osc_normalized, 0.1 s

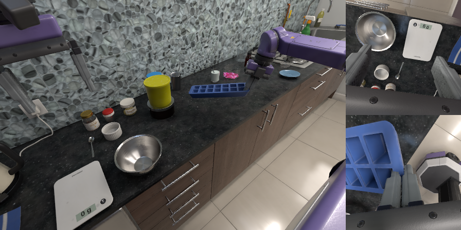R 490 -504 162, 15 24 -96, -76 -59 -27, 6. L 488 132 413, 0 0 -100, 0 100 0, 94. Camera 142 97 542, 69 -40 -61, -57 -82 -11

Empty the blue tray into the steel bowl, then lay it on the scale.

[-0.013, 0.133, 0.058, 0.008, 0.049, 0.019, 0.89, 0.000, 0.000, 0.000, 0.000, 0.000, 0.000, -1.00]
